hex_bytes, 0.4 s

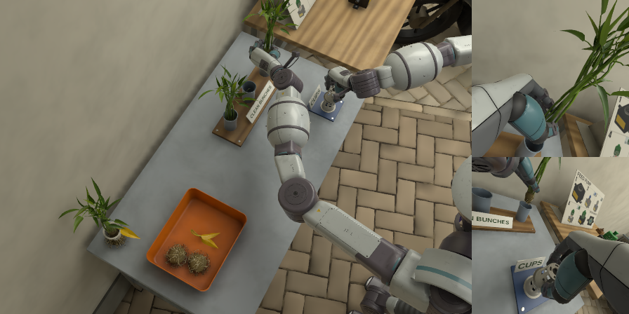R 402 1484 1011, 1 100 3, -30 -3 95, 35, tips 22 30 153, 30 87 154, 6 84 155. L 144 1415 1174, 21 46 86, 97 3 -26, 19, tips 22 -37 153, 33 -76 155, 8 -77 154. Base. Camera 1598, 1 90 44, 100 -2 0

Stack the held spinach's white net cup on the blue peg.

80D7EC9A0800800800D507F27C381080782980D7FB80F80661980E8F9800800800F667DF85B83480D7BE81D8077DF813800800800
